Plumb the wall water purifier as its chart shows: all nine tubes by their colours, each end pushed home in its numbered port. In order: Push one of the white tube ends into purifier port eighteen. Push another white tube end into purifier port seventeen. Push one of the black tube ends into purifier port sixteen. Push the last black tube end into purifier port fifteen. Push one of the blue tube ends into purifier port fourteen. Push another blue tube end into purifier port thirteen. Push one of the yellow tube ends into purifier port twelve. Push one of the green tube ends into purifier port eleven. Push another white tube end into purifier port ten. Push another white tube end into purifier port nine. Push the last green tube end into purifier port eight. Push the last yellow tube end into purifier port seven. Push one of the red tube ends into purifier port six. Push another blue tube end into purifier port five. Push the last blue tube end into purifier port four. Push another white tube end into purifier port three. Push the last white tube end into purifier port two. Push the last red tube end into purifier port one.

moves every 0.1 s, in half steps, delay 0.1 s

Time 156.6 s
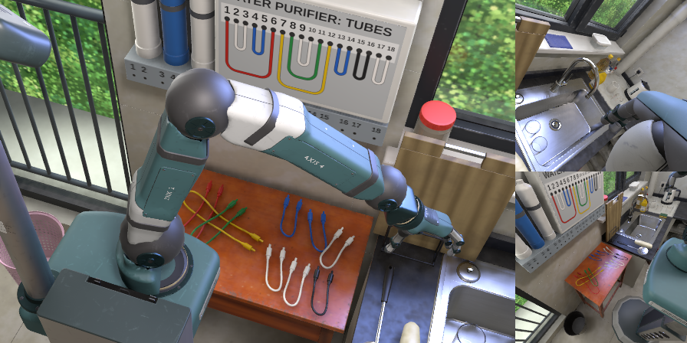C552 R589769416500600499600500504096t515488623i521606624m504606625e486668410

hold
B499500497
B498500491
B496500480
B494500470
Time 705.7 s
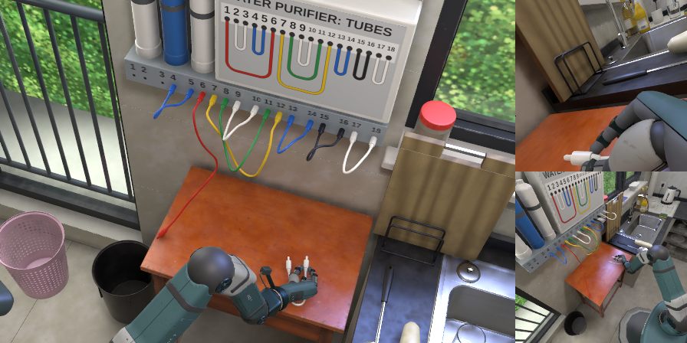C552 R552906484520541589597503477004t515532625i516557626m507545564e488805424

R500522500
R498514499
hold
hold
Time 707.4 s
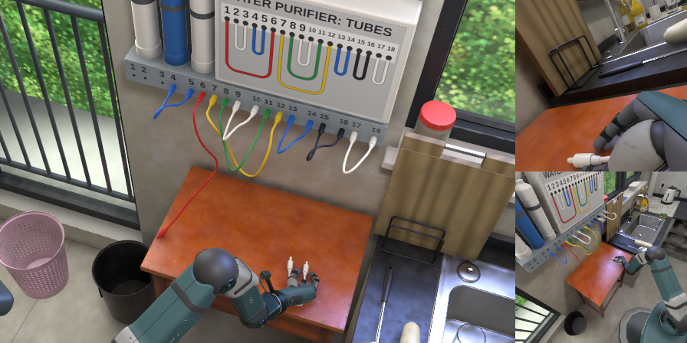C552 R552911484520541589597504476012t515527625i515566626m507542571e490808425

hold
R500494500m500501502
R500484500502500501500
R500480500500500500500
R498480499498498499500
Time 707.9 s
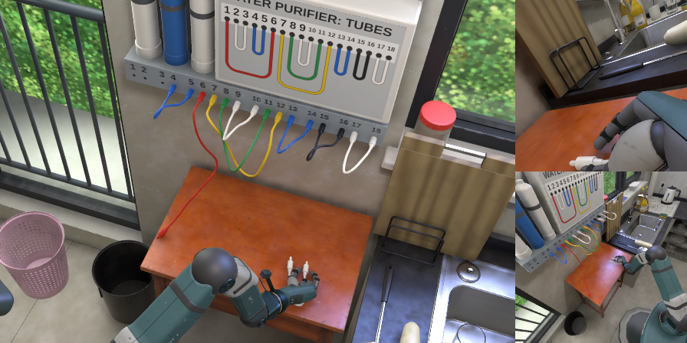C552 R552908484520540589597504476012t515527625i515566626m507543574e489806425

R499492502497498498500
R500514507497498498500
R502526514
R502524514498498499500
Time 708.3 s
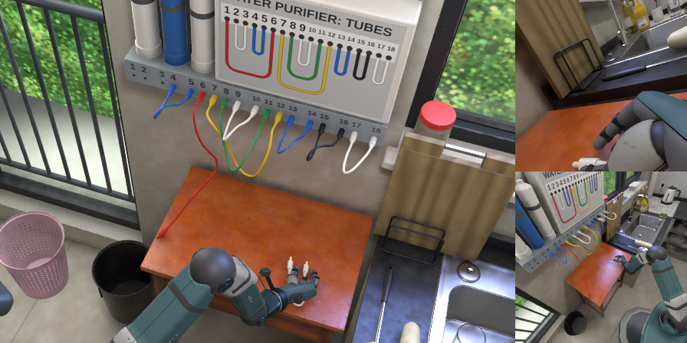C552 R552910485519542589597503477012t515527625i515566626m507543574e489808425

R502516511
R501512508
R501510506500500500500m499501501
hold
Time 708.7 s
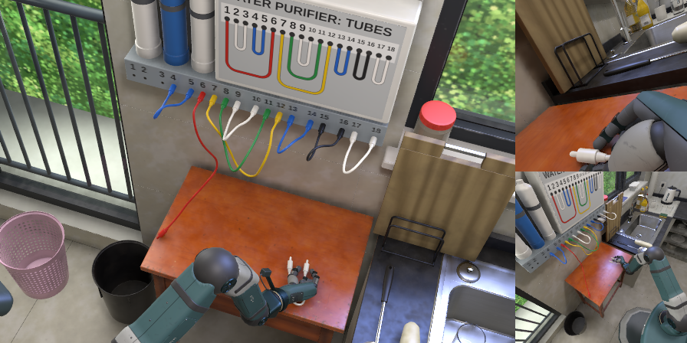C552 R552912487519542589598502478012t515527625i515565626m507543574e490810427

Rt500501499
Ri499501500
hold
Rt500505500i500495500
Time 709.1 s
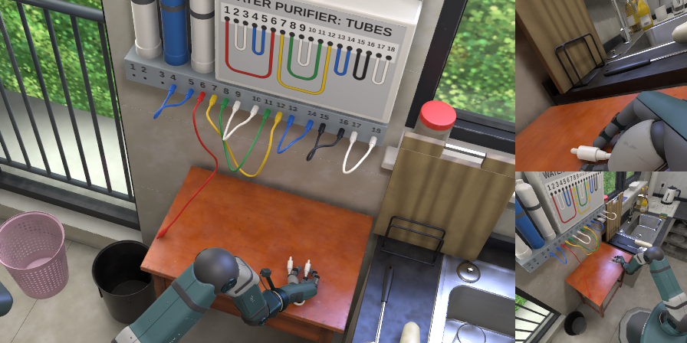C552 R552912487519542589598501478011t516528624i516565625m506544574e490810427

Rt500504500
Ri500495500
Rt499504500i500493499
Ri500493499
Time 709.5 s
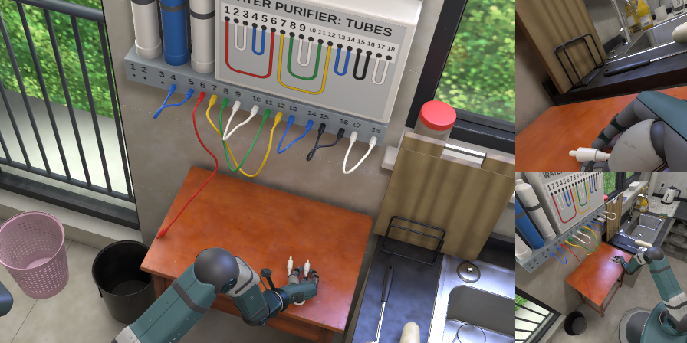C552 R553912487519542589598501478006t516532624i516562626m506544574e491810427

Rt499503500i499498499
Rt500503499i501494498
Rt500509497i501488496m500500498
Rt501515495i503482494m500500497
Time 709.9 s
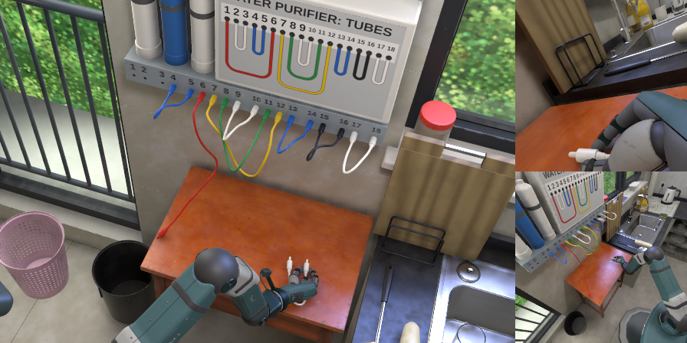C552 R553912487519542589598502478003t516533624i516560626m506544574e491810427

Rt501516495i503482494m500500497
Rm500500497
Rt500515495m500500497
R500502500m500500497
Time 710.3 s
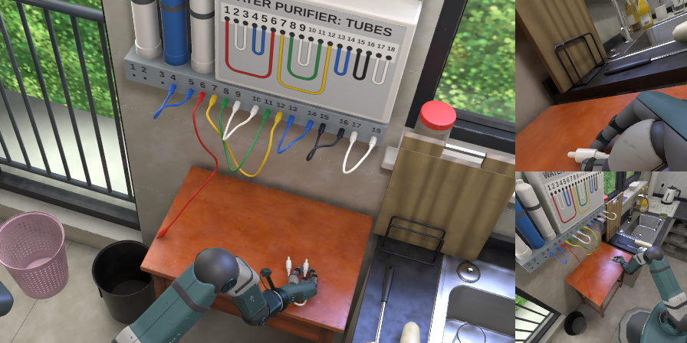C552 R552912487519542589598502478002t517534624i517558626m506544571e490810427

R500496500500500503500
R498486499m500500497
R498478499502500501500t500513496i501486495m500500497
R500476500t500509498i500490497
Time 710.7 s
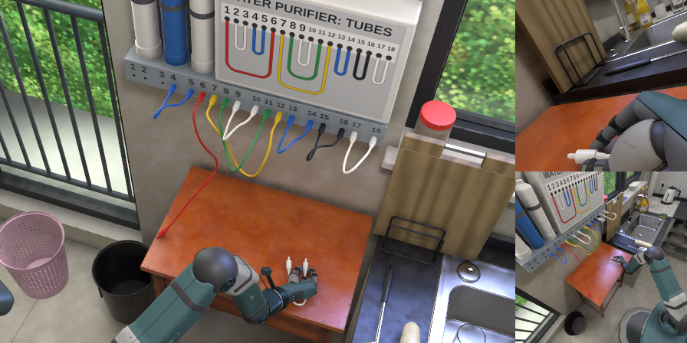C552 R552910487519542589598503478002t515534624i517558626m506544567e490809426

R500478500t501507498i500492497m501500497
R500482500
hold
hold
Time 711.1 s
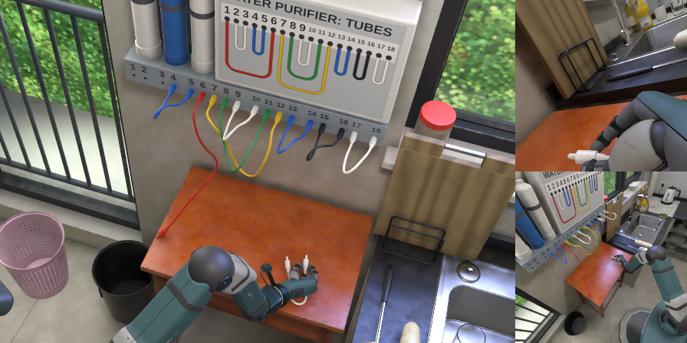C552 R552906487519542589598503478003t515533624i516558625m507544564e488805425

hold
R500498500t501511497i501489497
R497494500501500498500t501512497m500501499
R494488501500498497500i502489496
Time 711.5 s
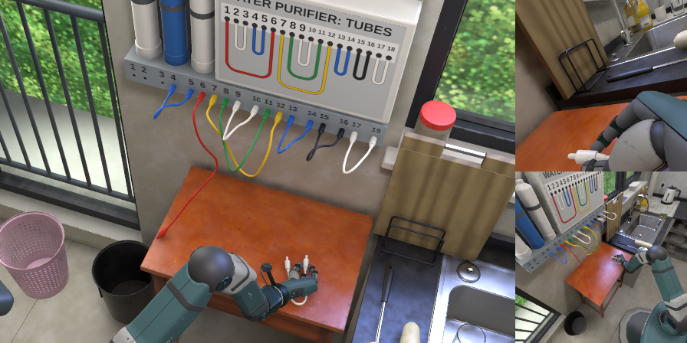C552 R552906487519541589598503478003t515533624i516558626m507544564e488805425

R492482501499498494500i502488496
R486472502497496490500
R479464504494492488500
R471452508492490481500
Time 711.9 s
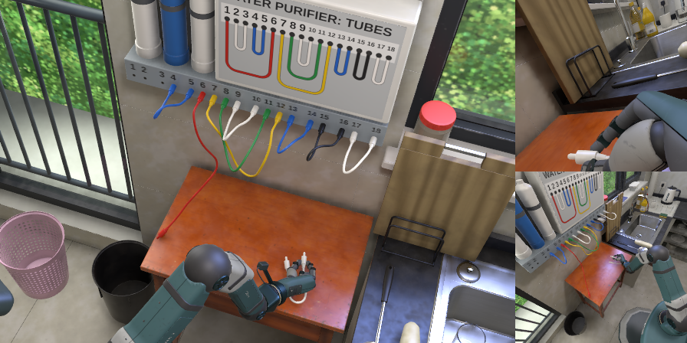C552 R550902487519542589598498480004t515533625i516558626m507545563e486803424

R463442509490488477500
R450430513489484472500
R440424517487482465500
R426422522486478459500t501513496i502488495
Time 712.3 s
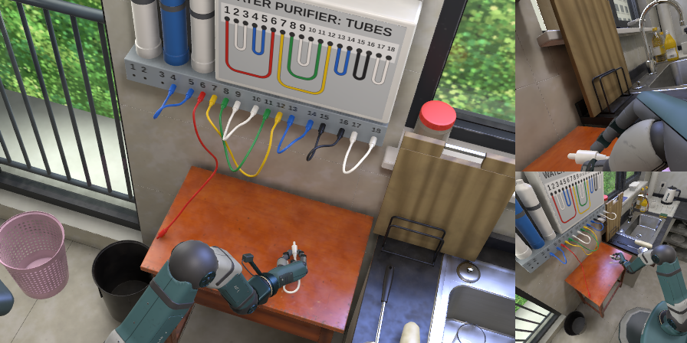C552 R542889489518546587597480491004t515533625i516557626m507545563e479795421

R417422527485476456500t502515495i503485494
R406426532486476452500t502518494i503483493
R398430535486474449500t503520493i503481493
R388438538488474446500t503522492i503479491
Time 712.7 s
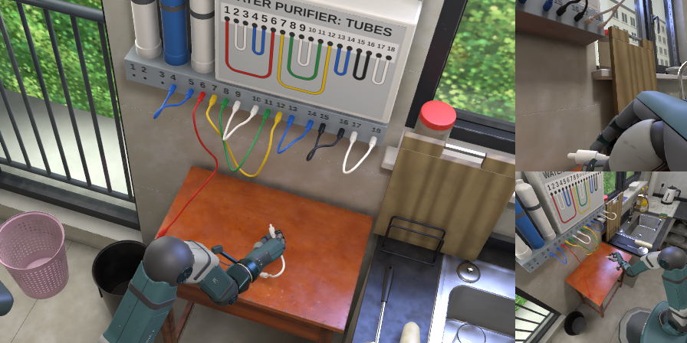C552 R525874494520550585586450510003t514533625i516557625m507545563e467786418

R381442541489474444500t503524491i504477490
R376448544492474444500
R374454547495474444500t505524491
R371458548498476443500
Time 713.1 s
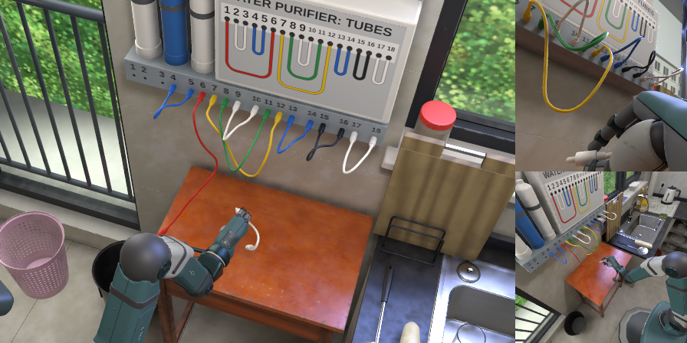C552 R502862502524548584557423528002t512534624i519556626m507545563e457781416

R369460547501476443500
R369462547504478445500
R369462547507480445500
R371462548511482446500t508524491
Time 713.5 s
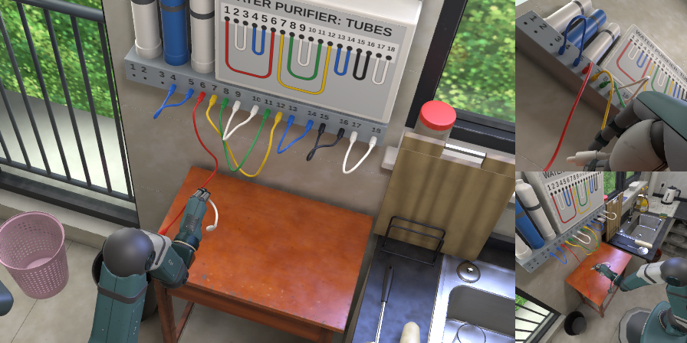C552 R478854511529538588518408534002t512534624i519556626m507545563e449780419

R374460547514486445500
R380460549515490446500
R387456550520494447500
R400452552521500449500
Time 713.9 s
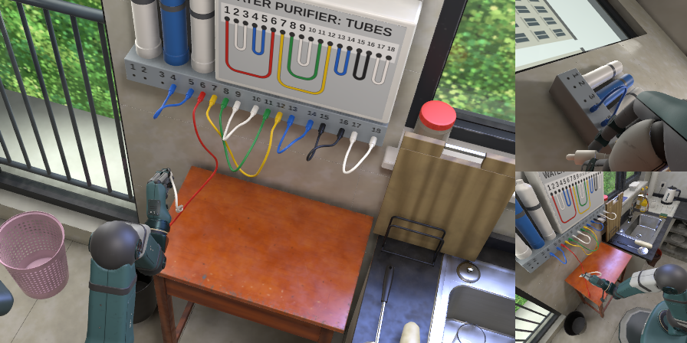C552 R454844521534518592479406526003t515533625i519556626m507545563e441781424

R415448556523506450500
R434442558525512454500
R451438561525518457500
R472436564525522461500
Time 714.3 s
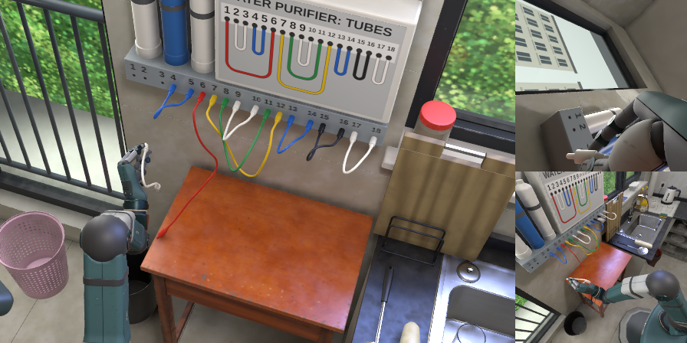C552 R440832533541490591449415514003t516533625i518556626m507545563e435785430

R487438563522526464500
R504440561520526470500
R515444556517526475500
R521452551513524480500
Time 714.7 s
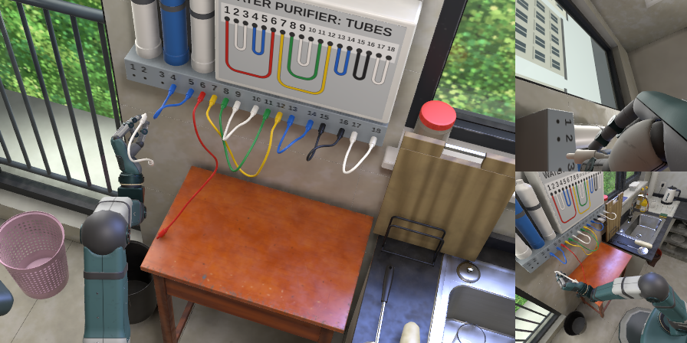C552 R440818545552466579432428514003t516533625i518556626m507545563e434789436

R525458547512520484500
R525468537508516489500
R523476530505512494500
R515484519502506497500t505522492i501481492
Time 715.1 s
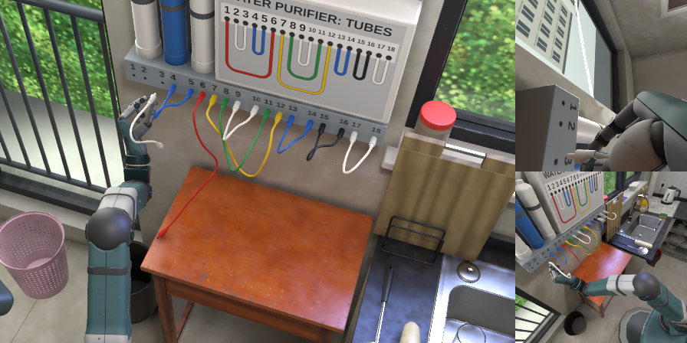C552 R445810553558455568427435518003t516533625i518556626m507545563e435793440

R511490516501504498500t505515495i500488495m500500499
R506494509t504512496i499490496
R505496504
Rt501512496
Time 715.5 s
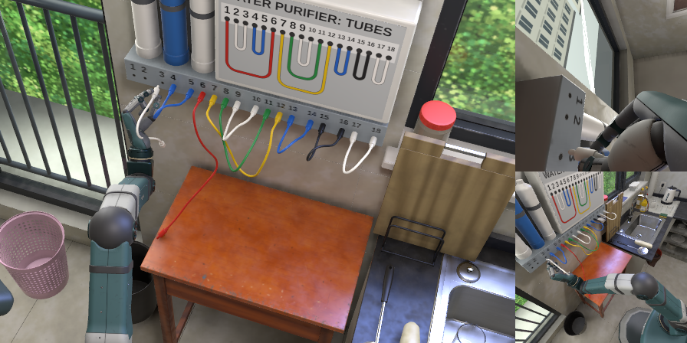C552 R447808556559453566426435520003t519533625i516558626m507545562e436795442

Rt500512497
hold
R500500500t499512497
hold
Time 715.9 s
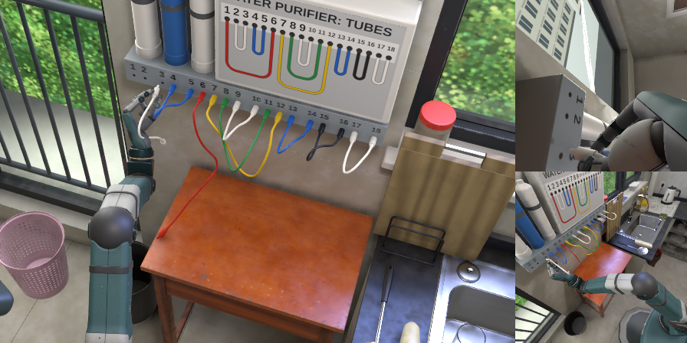C552 R447808556559453566426435520003t519533625i516558626m507545562e436794442

hold
hold
Rt499512496
hold
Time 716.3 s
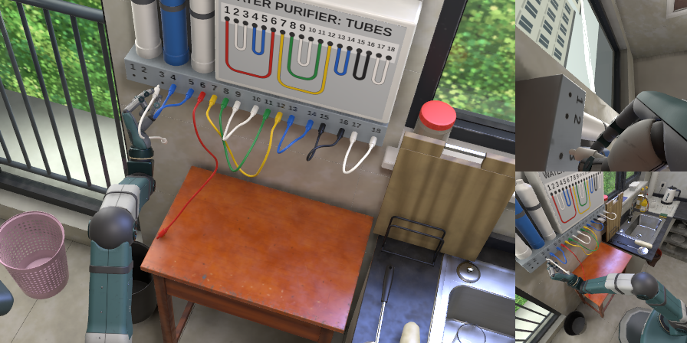C552 R447808556559453566426435520003t518533625i516558626m507545562e436795442

hold
Rt498512496i502489496
hold
hold
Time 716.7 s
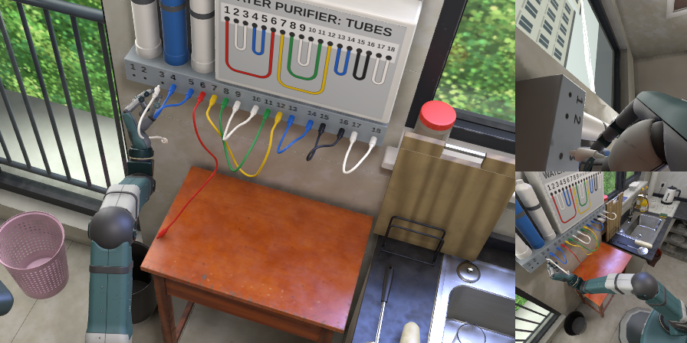C552 R447808556559453566426435520003t517533625i516558626m507545562e436795442

hold
hold
hold
hold
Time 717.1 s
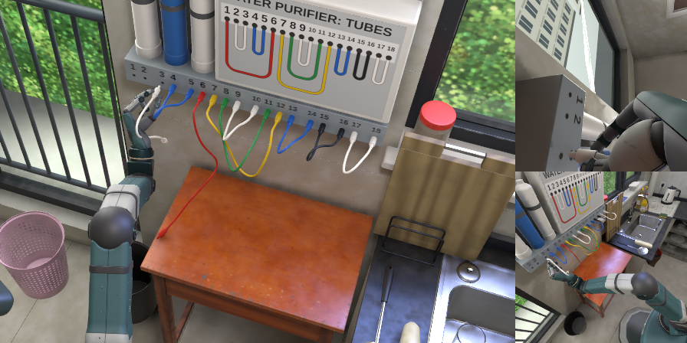C552 R447808556559453566426435520003t516533625i516558626m507545562e436795442

hold
hold
hold
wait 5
Rt499511496
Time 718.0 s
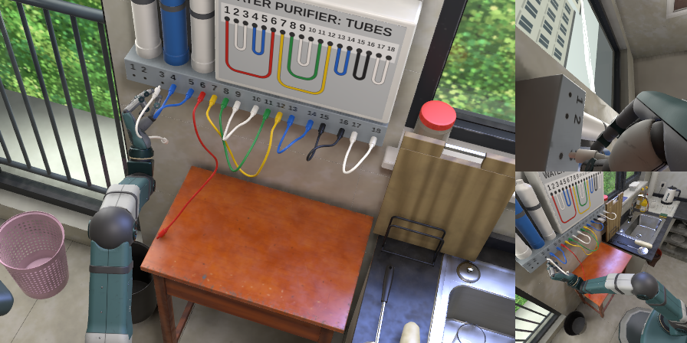C552 R447808556559453566426435520003t516533625i516558626m507545562e436795442

hold
hold
hold
hold
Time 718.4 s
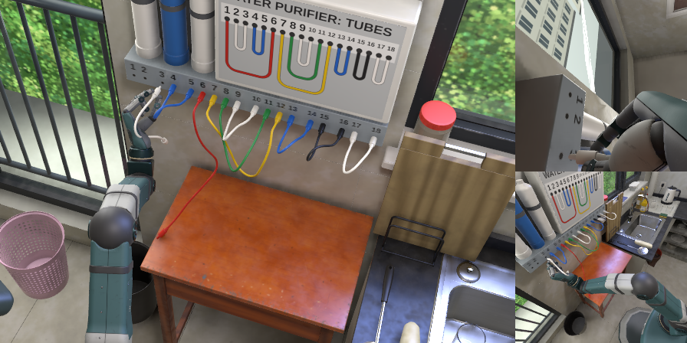C552 R447808556559453566426435520004t514533624i516557625m507545562e436795442

hold
hold
hold
hold
hold
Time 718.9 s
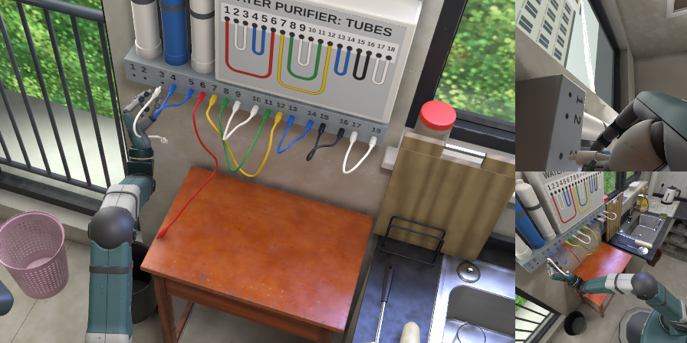C552 R447808556559453566426435520004t514533624i516557625m507545562e436795442

hold
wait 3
Rt502512497
hold
R502500501
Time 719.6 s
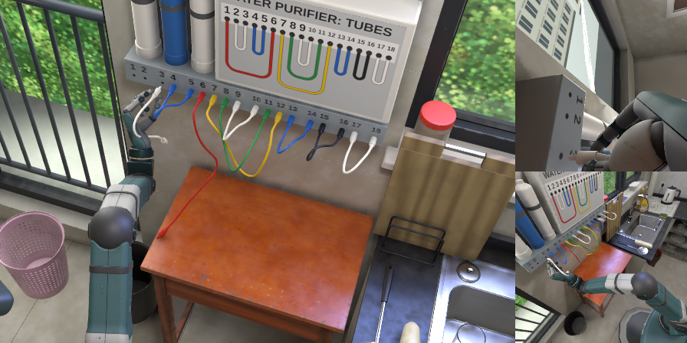C552 R447808556559453566426435520004t514533624i516557625m507545562e436795442

R504498505496498502500
R504496508495498504500
R506494509494500501500
R504498508
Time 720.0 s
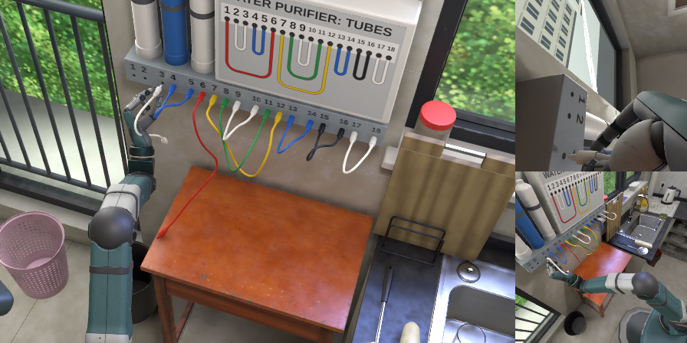C552 R448807557559456568427435520004t514533624i516557625m507545562e436794441

hold
R502500501
hold
hold
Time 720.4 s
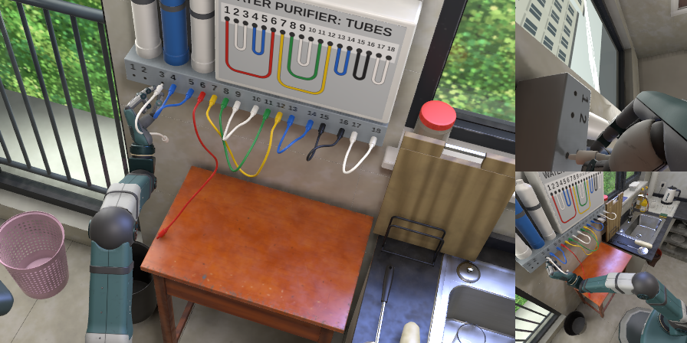C552 R448807558559456568427435522004t514533624i516557625m507545562e437794441

hold
hold
hold
hold
hold
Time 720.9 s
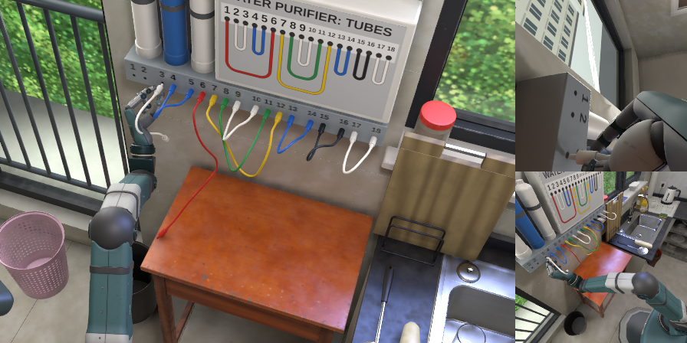C552 R448807558559456568427435522004t514533624i516557625m507545562e437794441

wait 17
R500500500503498502500
R500500500506494505500
R501502506
R503502510503498502500
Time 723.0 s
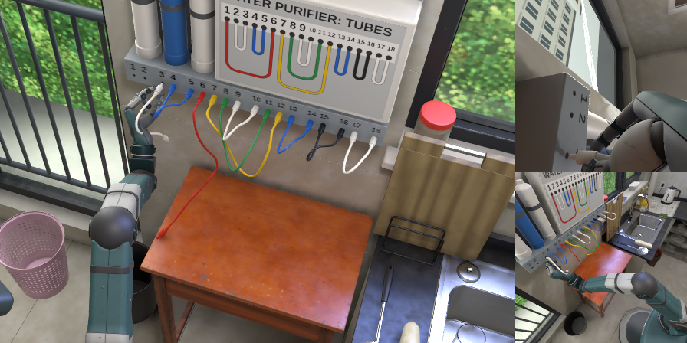C552 R448807558558456568428434519004t514533624i516557625m507545562e437795442

R505502514
R505502514
R504500508
Rt503514496i502487496
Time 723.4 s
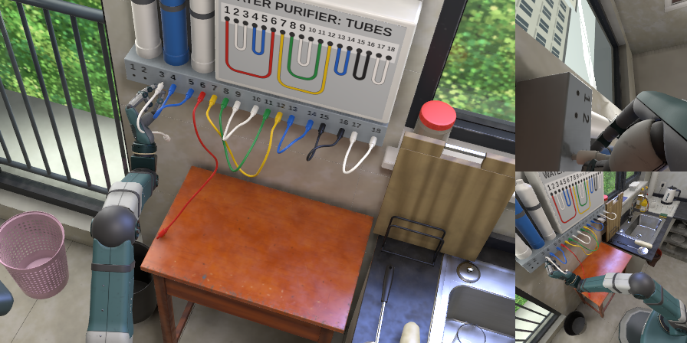C552 R449807560558455568428433517003t514533624i516557625m507545562e437797444

Rt504517495i503485495
Rt504519493i503482493
Rt504520493i503479492
Rt504522492i503477490
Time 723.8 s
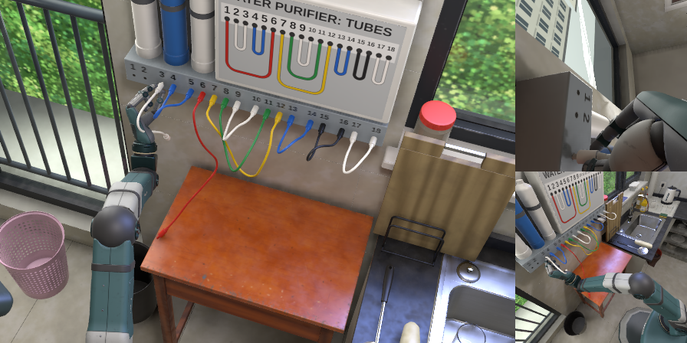C552 R449807560558455568428432517002t514534624i516558626m507545562e437797444

Rt505523491i505476489
R502500504500500500500t505524491i505475489
R502502507500498503500t505533484i505466481m499500501
R504502508499494504500t505535483i507466481
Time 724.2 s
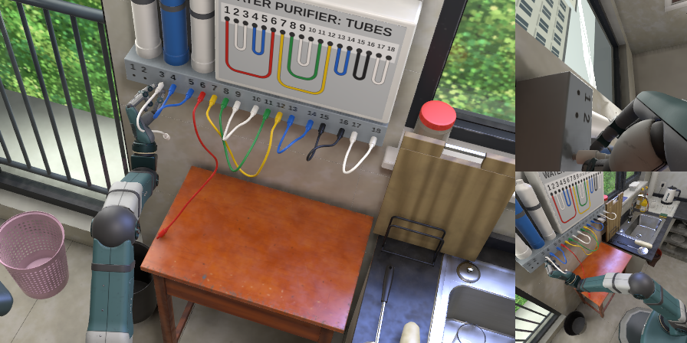C552 R449807560558455568428432517002t514534624i516557626m507545562e437797444

R506504512499496504500
R508506516i507465480
R508506516
R510506517
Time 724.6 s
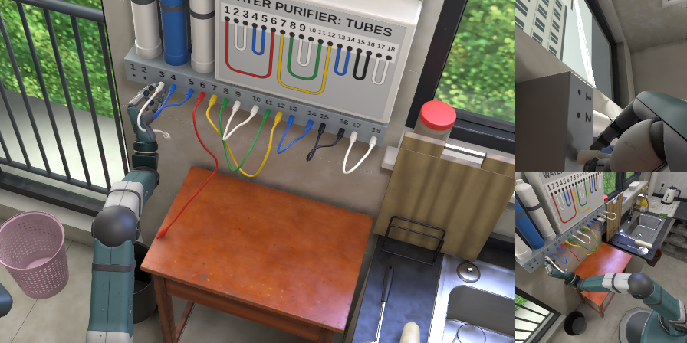C552 R450808561558456569429431515001t512535624i516558626m506545563e437798445

R512508517
R512508517
hold
hold
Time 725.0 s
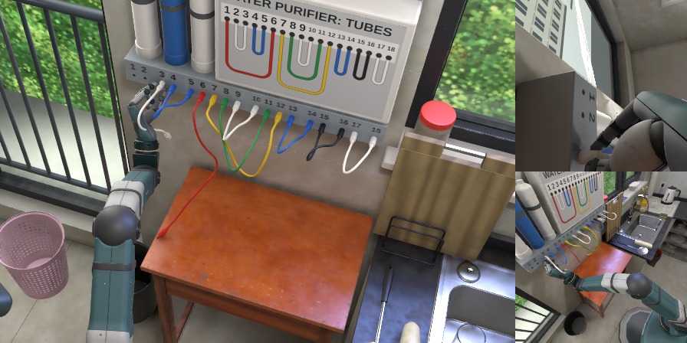C552 R450808562558456569430430514001t511535624i516558626m506545563e438799446

hold
R507506500498498503500
R505506494498494506500t506527489i505472487
R505506494t501510497i501490497
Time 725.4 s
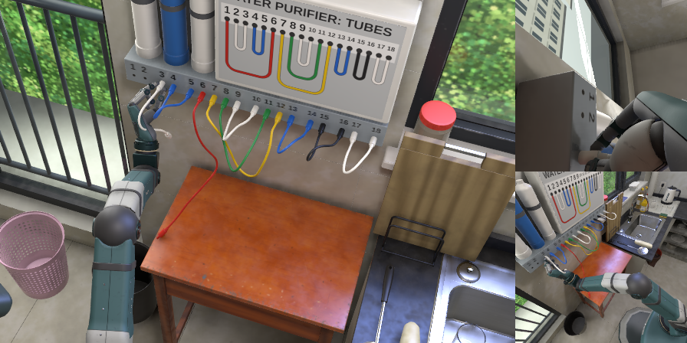C552 R450808562557456569430430514001t512535624i516558626m506545563e438799446

Rt499499500i500501500
Rt499497500i500502500
Rt499494500i500503499
Rt501492500i499506498m500499505
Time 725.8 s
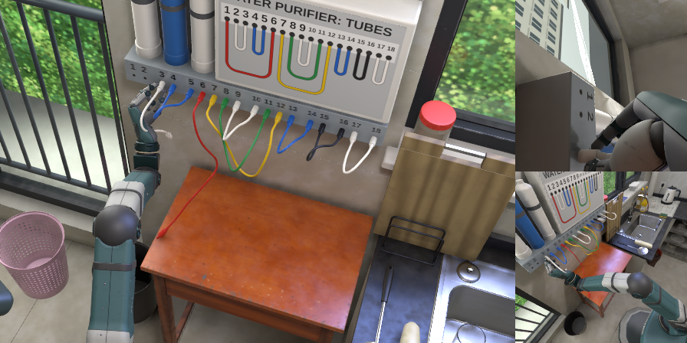C552 R450809561557458571431429513005t512534624i516563627m506545563e438798445

Rt502494500m500500504
R501500498t503497501i499504499m500500505
R500500497i500501500m500500504
R493504490500496503500m500498508
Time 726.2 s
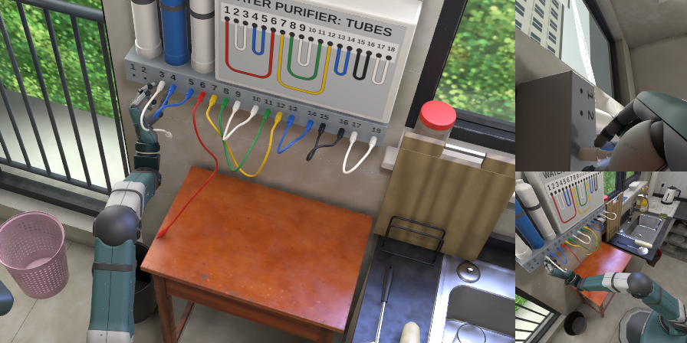C552 R451809561557458571431429513014t513527624i515568625m506545567e438798445

R485510481499494504500t501499500m500498508
R477520467496494502500m500500507
R473528457490498497500t501498500i500500501m500501501
R478534453475502496500
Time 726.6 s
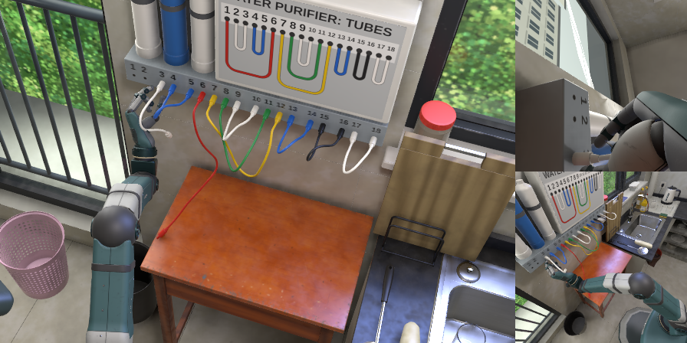C552 R448811558555460573432428512014t515526625i515568625m506543576e437796443

R489538454458502496500m500500498
R498540456446504495500
R501540458441504495500
R505540461438502496500
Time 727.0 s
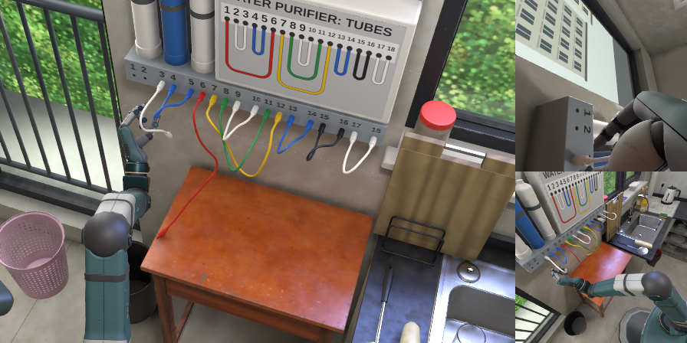C552 R444819549556478580430435531016t515525625i515568626m506543575e435786431

R506540462438502496500i500501500
R505536464442502496500
R504532468448502496500
R504526475457500497500
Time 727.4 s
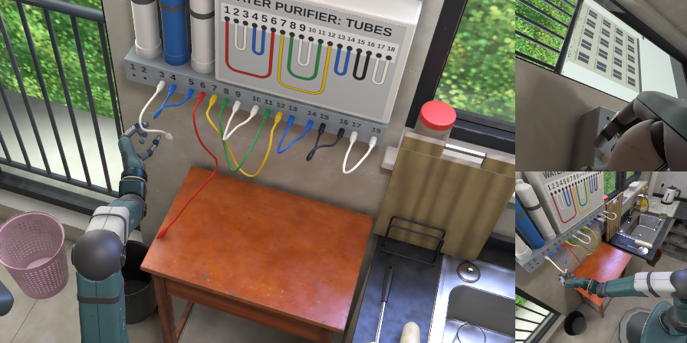C552 R445829541557510581429455555016t515525625i515569626m506543575e435776414

R502522481466500499500
R502516487473500499500
R502512491481500498500
R501506496490500500500
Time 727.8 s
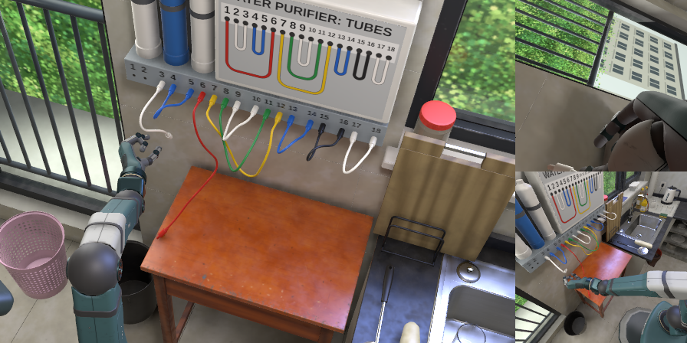C552 R445834537558530576429472565016t515525625i515569626m506543575e435774405

hold
hold
hold
R507500510500502503500
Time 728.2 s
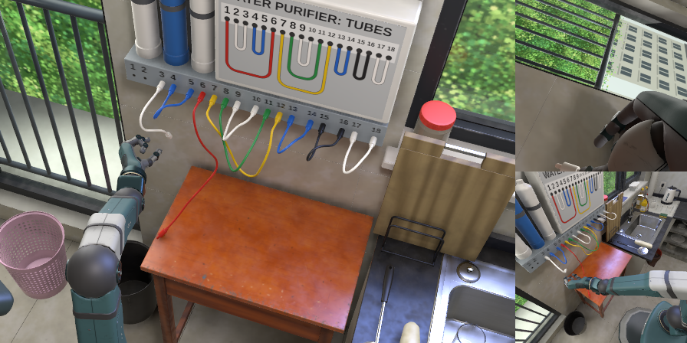C552 R445835536558533575429475566016t515525625i515569626m506543575e435773404

R514502521502504504500
R523506535502506507500
R527510543503506510500
R527510543503506510500
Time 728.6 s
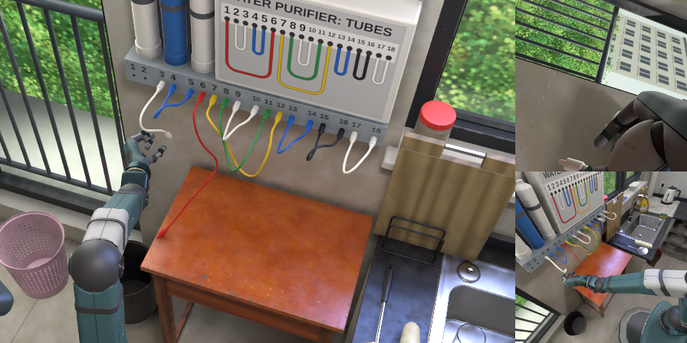C552 R450836542559535573433471568016t515525625i515569626m506543575e436775411

R525510537502506507500
R521508526
R517508518
R508506509
